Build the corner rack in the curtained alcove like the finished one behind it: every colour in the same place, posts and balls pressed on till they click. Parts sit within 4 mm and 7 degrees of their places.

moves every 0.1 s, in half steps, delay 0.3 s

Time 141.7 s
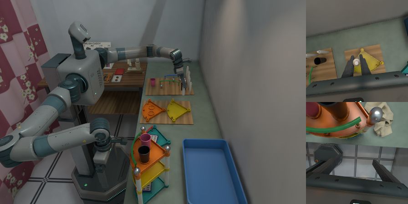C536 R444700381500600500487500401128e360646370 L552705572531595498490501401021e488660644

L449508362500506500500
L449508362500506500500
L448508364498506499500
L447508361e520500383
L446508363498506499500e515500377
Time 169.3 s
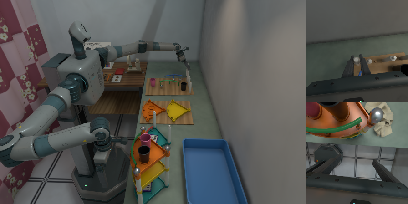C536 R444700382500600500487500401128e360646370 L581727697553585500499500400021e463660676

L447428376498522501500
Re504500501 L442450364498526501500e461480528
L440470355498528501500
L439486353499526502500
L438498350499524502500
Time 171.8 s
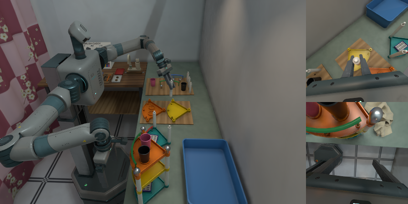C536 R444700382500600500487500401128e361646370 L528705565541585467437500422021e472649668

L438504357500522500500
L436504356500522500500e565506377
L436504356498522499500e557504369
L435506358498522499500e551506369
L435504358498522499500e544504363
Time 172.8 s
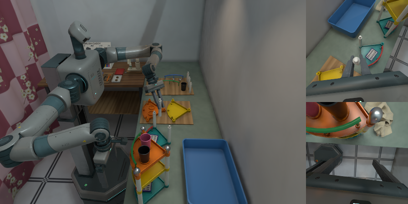C536 R444700381500600500487500401128e360645370 L504708508530585456417500444021e497650621

L435512360498526499500e500510365
L435518360498528499500e492514364
L436528362498528499500e486526371
L440550372498522499500e479536373
L450568387
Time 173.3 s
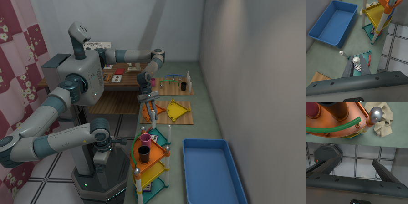C536 R444700381500600500487500401128e361646370 L493710479522585453409500458021e500652593

L463580420
L478578454
L490556483
hold
hold
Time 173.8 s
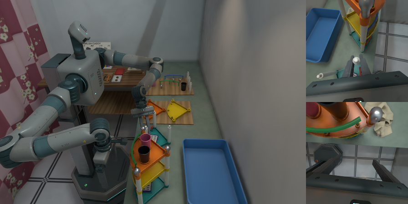C536 R444700381500600500487500401128e361645370 L482720454516585450405500470021e497659569

hold
hold
hold
hold
L498498506
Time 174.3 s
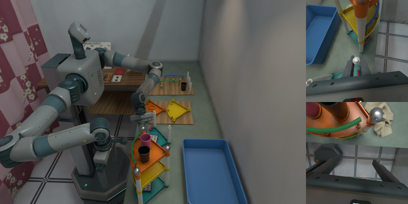C536 R444700382500600500487500401128e361645370 L481727452516585449405500470021e496664567

hold
L498498506
hold
hold
hold
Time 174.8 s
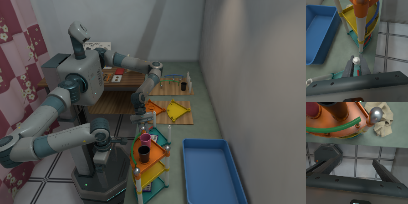C536 R444700381500600500487500401128e361645370 L481727452516585450405500470021e496664567

L499512502
L499524502
L499532502
L498532501
L498528501500500500500
L498526501
L497528503
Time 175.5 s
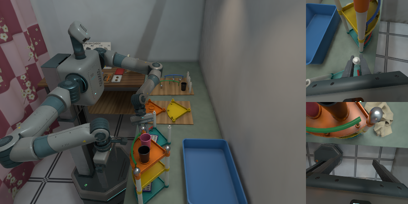C536 R444700381500600500487500401128e361645370 L481730452516585450405500470021e495666567

L499534504
L499536504
L499538504
L499540504
L499536504e495514494
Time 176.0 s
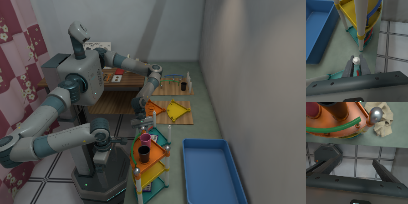C536 R444700381500600500487500401128e361645370 L481736452516585449405500470021e495670567

L499528504
L499516504
L499506504
L499498504
hold
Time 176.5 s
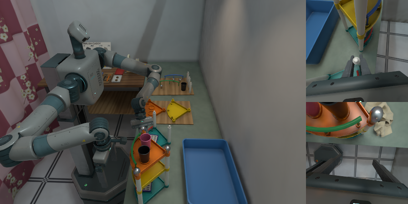C536 R443700382500600500487500401128e361645370 L481736452516585449404500470021e494670567

L499496504
hold
hold
hold
L499496504500500500513
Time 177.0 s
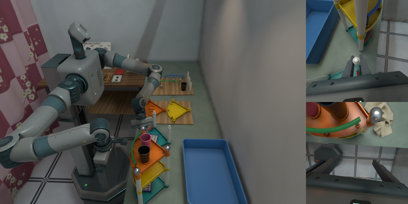C536 R444700381500600500487500401128e361646370 L481736452516585450404500470021e495670567

hold
hold
hold
L498494501
L498472501
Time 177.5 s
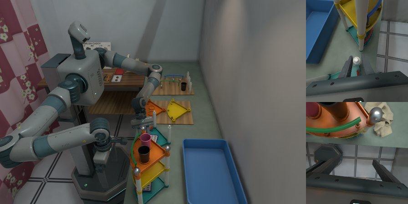C536 R444700381500600500487500401128e361645370 L481736452515585450404500470034e495670567

L498442501
L498404501
L502380509
L518392539502498501500e516426530
L538422576506496502493e521440564
L558466609511492505500e522460590
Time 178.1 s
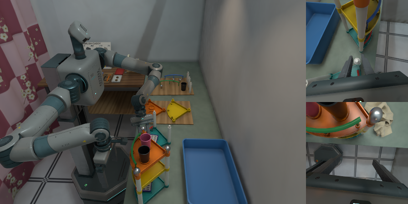C536 R444700381500600500487500401128e361645370 L481729452516585450405500470034e495666567

L569496628515488506496e519476599
L571514633516486509500e514482600
L571524635519484508497e510492601
L571528635519486508500e505494595
L571530635517486507500
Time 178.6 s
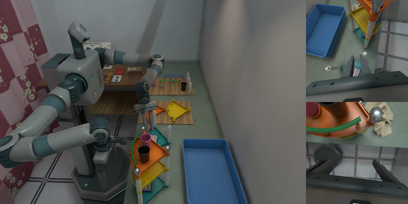C536 R444700382500600500487500401128e361645370 L489716466516587454406500467022e499654579

L571532635517486507500
L571532635517486507500
L571532635517486507500
L569532635517488507500e489498588
L569532635515488506500e487498582
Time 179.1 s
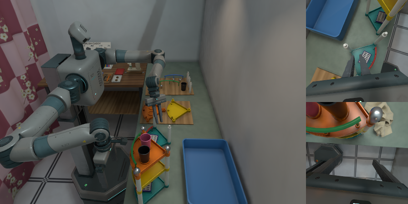C536 R444700381500600500487500401128e360646370 L503721492515593466409499458019e500653600

L569530635515488506500
L569530635514486508500
L569530635514486508500
L569532635514486510500
L569530633514488510500e481504557
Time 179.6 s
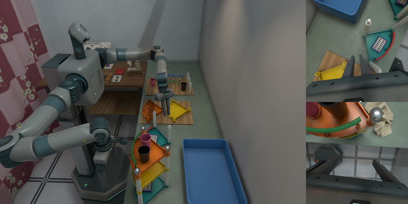C536 R444700381500600500487500401128e360646370 L517728518513596477413499450019e498654618

L569532635514488510500e484502547
L569532635516486509500
L569534635516486509500
L568534632516484509500
L566540632516486511500
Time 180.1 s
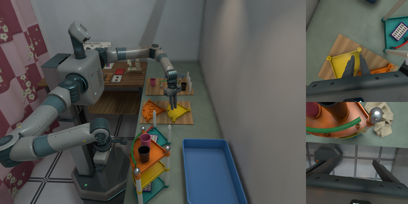C536 R444700381500600500487500401128e360645370 L531734544507599487418498442019e494655631

L562546624514486508500e495514509
L551550603
L537550573506494502500
L521538544
hold
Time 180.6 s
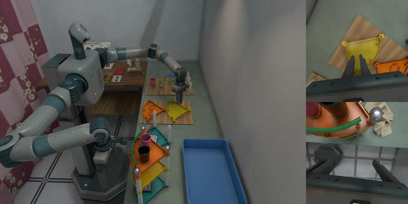C536 R444700382500600500487500401128e360646370 L544742570501600497424499435019e491657637

hold
hold
hold
hold
hold
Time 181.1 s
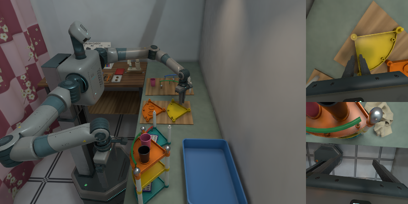C536 R444700381500600500487500401128e360646370 L549749579500600500426500433019e491660638

L498498499
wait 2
L498514499
L498530499
L498544499
L498546501
L498534501
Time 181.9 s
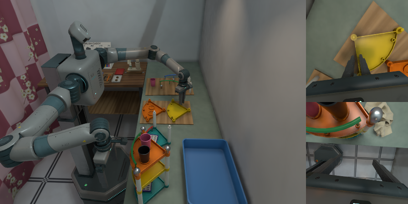C536 R444700381500600500487500401128e360646370 L549750579500600500426500433019e491660638

hold
hold
hold
L498498501500500500481
hold
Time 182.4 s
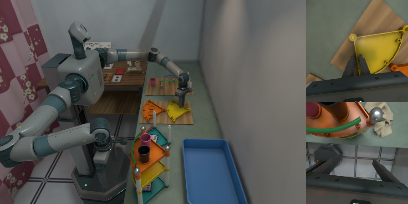C536 R444700381500600500487500401128e360646370 L549757579500600500426500433019e491664636

hold
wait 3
L499472502
L498442499
L496404491e505450504
L490382476e506438500
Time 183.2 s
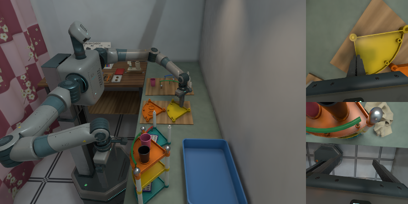C536 R444700381500600500487500401128e360646370 L549757579500600500426500433002e491665636

L485378452499502502500e514436479
L478388427499504502500e520444460
L472406402499508502500e523454444
L469420387500508500500e527462429
L467432378500510500500e526470420
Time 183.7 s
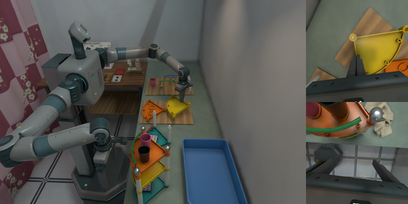C536 R444700382500600500487500401128e360646370 L549741575500600500426500433002e492656637

L466436373500508500500e527472408
Re506502500 L466440373500508500500e524472405
L464440373500508500500e522472398
L465442371498508501500e518474395
Re506504500 L465442371498508501500e514474394
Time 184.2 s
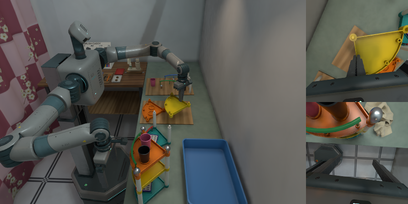C536 R444700381500600500487500401128e360645370 L543725554500600501422500437002e496648624

L467442371498508501500e510472388
L464442373498510499500e505468385
L465446371498510499500
L466456375498510499500
L470480395
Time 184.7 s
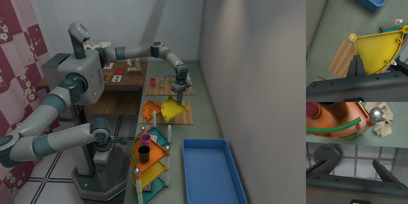C536 R444700381500600500487500401128e360645370 L537714528500600500419500441002e500642604

L478504425
L487514459
hold
hold
hold
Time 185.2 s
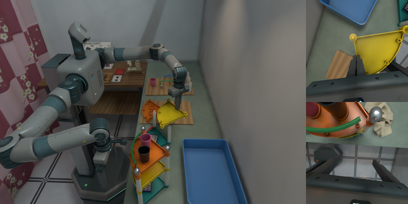C536 R444700381500600500487500401128e360646370 L531707505500600500416500446002e499638584

hold
hold
L471500498
L446502493
L415504485e500494500
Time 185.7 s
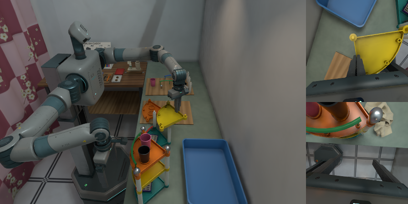C536 R444700382500600500487500401128e360646370 L531709502500600500416500446002e499639582

L399506483
L397508482
L404512485499502502500
L427520487
L446530491
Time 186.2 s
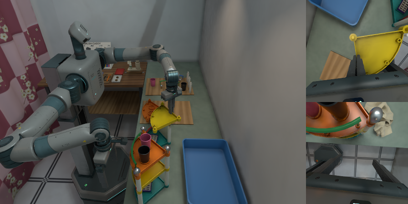C536 R444700381500600500487500401128e360646370 L519710500501600500416500446002e499639583

L468534497
L484532499
L493528502
L497526503
L497526503
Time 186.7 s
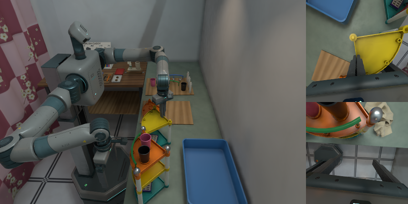C536 R444700381500600500487500401128e361646370 L507715497500600500416500446002e499641582

L498524501
L499516502
hold
hold
hold
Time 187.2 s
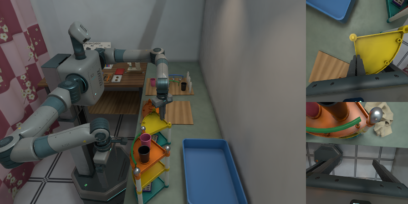C536 R444700381500600500487500401128e361646370 L506721497500600500416500446002e500645582

hold
hold
L497500503500500500513
hold
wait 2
L498482501
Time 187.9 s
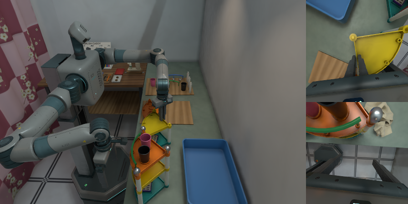C536 R444700381500600500487500401128e361646370 L506721497500600500416500446015e500645582

L498454501e498468493
L502432521
L509426555
L512444581500492500500
L513466583500476500500
L510486572500462500503
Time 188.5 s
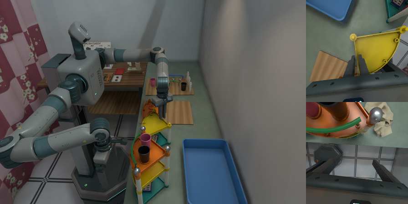C536 R444700381500600500487500401128e361646370 L506717497500600500416500446015e500642582

L509498561500452500500
L510502559500450500504
L511504564500448500500
L509506569500448500506e496496555
L510508574500446500500
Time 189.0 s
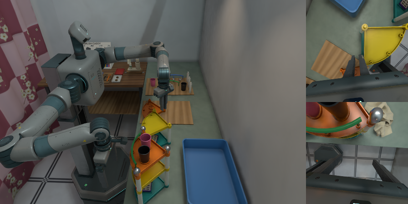C536 R444700382500600500487500401128e361646370 L509710511500600500425500434015e500638596

L510508578500446500500
L514510581499446502500
L513512585499448502500
L514514587502448501500
L515514592502448501504
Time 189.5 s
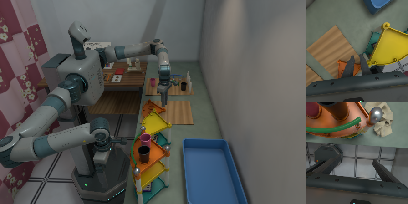C536 R444700382500600500487500401128e361646370 L511711524500600500454500411021e499637609

L515514592502448501500
L514514594500448500500e478502575
L514516594500448500500
L516516596500448500503
L515516598500448500500
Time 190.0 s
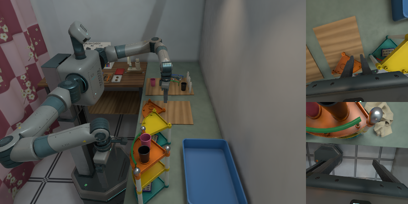C536 R444700381500600500487500401128e360646370 L514714541500600500488500401025e496639624

L516516601500446500500
L516516601500446500500
L516516603500448500500
L517518605500448500500e460508572
L516518609500448500500
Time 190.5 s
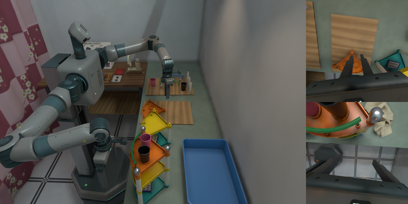C536 R444700381500600500487500401128e360646370 L518718560500600500524500403028e490640640

L517518611500448500500
L517518613502448501500
L518520616502448501500
L520520616502446501500
L521520619501446498500e452512559
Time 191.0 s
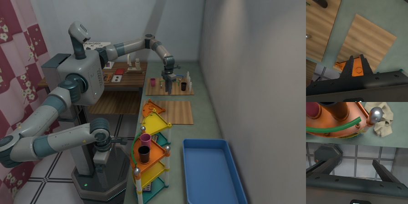C536 R444700381500600500487500401128e360646370 L521721580500600499557499418028e482642655

L518518616501446498500e453508553
L517518607501448498500e457504546
L514516596500448500500
L513514585500448500500
L512512581500448500500
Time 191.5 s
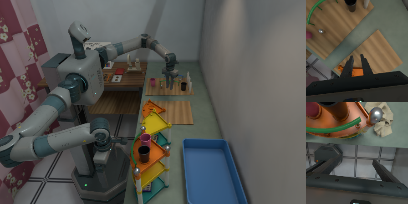C536 R444700382500600500487500401128e360646370 L525725603500600500583500444028e472645668

L513512577500448500500
L512512579500448500500
L513514577500446500500
L512514579502446499500
L512512579502448499500
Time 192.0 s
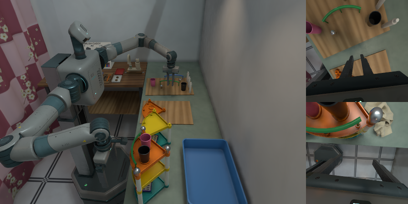C536 R444700382500600500487500401128e360646370 L528728620500600499597500476028e465647675

L512512581502448499500
L512512581500448500500e483502516
L514514581500448500500e484502512
L513514583500448500500e486502511
L513514583501448498500e486504511
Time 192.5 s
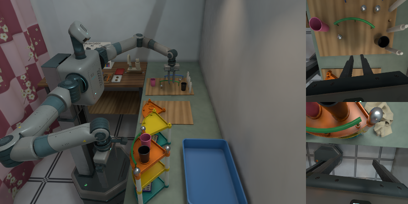C536 R444700382500600500487500401128e361646370 L531731635500600500599500512028e460649679

L513514583501446498500
L513512585501446498500
L515512586500446500500
L514512587500448500500
L515514586500448500500
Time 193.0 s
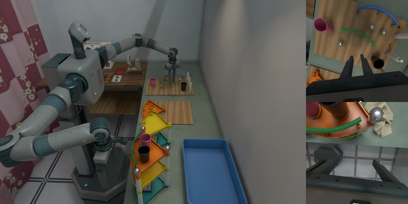C536 R444700382500600500487500401128e360646370 L534734651500600500589500546028e456649682

L514516587502448501500
L514514587502448499500
L514514587502448499500
L513514589501448498500e513508491
L515514592500448500500e517510484
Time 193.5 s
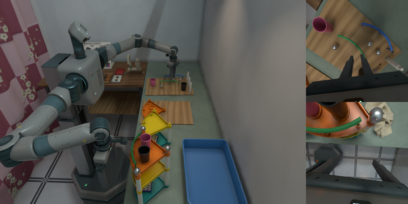C536 R444700382500600500487500401128e360646370 L537737668499600499566501575028e455651682

L515514592500448500500e523510480
L513510577502456499500
L507506548502472499500
L501502523502486499500
hold
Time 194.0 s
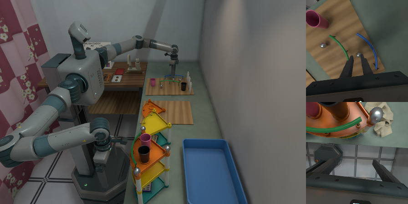C536 R444700382500600500487500401128e361646370 L540741686499600499535501594028e458653681

hold
hold
L504504528500484500500
L510508553500470500500
L510510565500462500500
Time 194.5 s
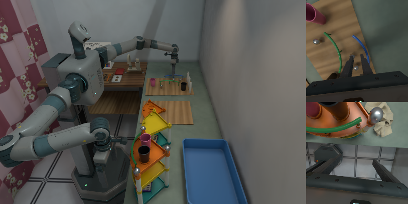C536 R444700382500600500487500401128e360646370 L541742692500600500523500597028e459654679

L510510559500466500500
L503506540500476500500
hold
hold
L498498501
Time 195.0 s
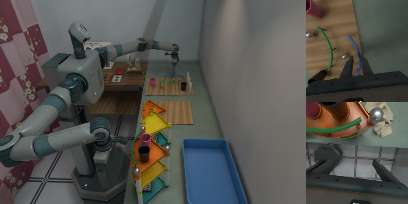C536 R444700382500600500487500401128e361646370 L543744701500600499505501600028e464657675

hold
hold
L498512499
L498526499
L496538499
L498538499
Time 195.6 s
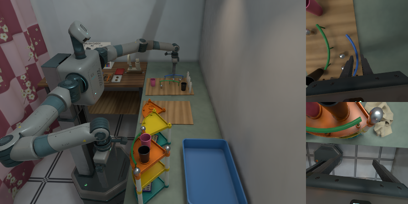C536 R444700382500600500487500401128e360646370 L543744703500600499501501600028e465658674

L498528499
L498514499
hold
hold
hold
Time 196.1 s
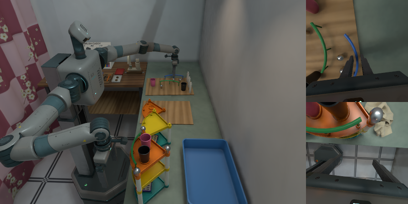C536 R444700382500600500487500401128e360646370 L543750703500600500501500600028e467662672

L498498499501500498478
hold
hold
L498498499500500500500
hold
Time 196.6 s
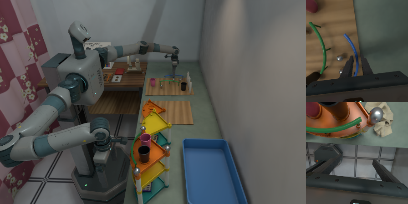C536 R444700382500600500487500401128e360646370 L543751703500600500501500600017e467662672

hold
hold
hold
hold
L497498497
